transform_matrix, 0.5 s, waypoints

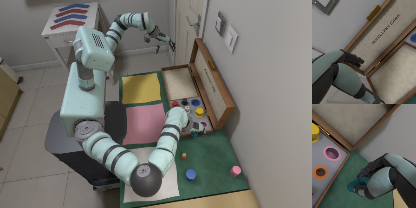R 566 -203 96, 2 1 -100, 99 -16 2, 14, tips 12 25 104, 18 51 105, 3 52 105. L 494 248 263, 0 0 -100, -100 0 0, 81, tips 13 10 103, 18 -89 104, 3 -90 105. Base. Camera 374 -582 883, 3 60 -80, 99 -13 -7
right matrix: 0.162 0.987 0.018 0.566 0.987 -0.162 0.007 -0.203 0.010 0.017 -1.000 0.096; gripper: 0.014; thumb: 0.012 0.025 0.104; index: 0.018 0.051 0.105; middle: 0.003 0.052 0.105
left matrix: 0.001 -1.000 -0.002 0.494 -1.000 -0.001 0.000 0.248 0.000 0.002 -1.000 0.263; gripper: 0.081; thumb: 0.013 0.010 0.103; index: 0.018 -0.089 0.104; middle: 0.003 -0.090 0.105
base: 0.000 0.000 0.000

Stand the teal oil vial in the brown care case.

right matrix: 0.028 0.999 0.026 0.571 0.999 -0.029 0.021 -0.100 0.021 0.026 -0.999 0.095; gripper: 0.000; thumb: 0.014 0.039 0.100; index: 0.017 0.041 0.102; middle: 0.004 0.048 0.103
left matrix: 0.001 -1.000 -0.001 0.494 -1.000 -0.001 -0.001 0.248 0.001 0.001 -1.000 0.263
